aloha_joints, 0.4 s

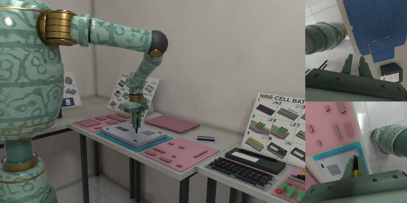R joints 83 55 -121 103 90 -65 7, 388 -318 121, 1 -2 -100, -91 41 -2, 12. L joints 42 90 -71 131 90 -79 18, 264 386 199, 1 0 -100, 76 65 1, 22. Torso joints 467. Base. Camera -633 -884 506, 88 42 -22, 43 -90 1
[0.733, 1.563, -1.244, 2.281, 1.566, -1.372, 0.318, 0.20, 1.456, 0.967, -2.108, 1.800, 1.571, -1.126, 0.118, 0.11, 0.467, 0.000, 0.000, 0.000]

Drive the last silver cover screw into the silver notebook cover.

[0.733, 1.563, -1.245, 2.281, 1.565, -1.372, 0.319, 0.20, 1.455, 0.970, -2.109, 1.795, 1.569, -1.108, -0.872, 0.00, 0.468, 0.000, 0.000, 0.000]
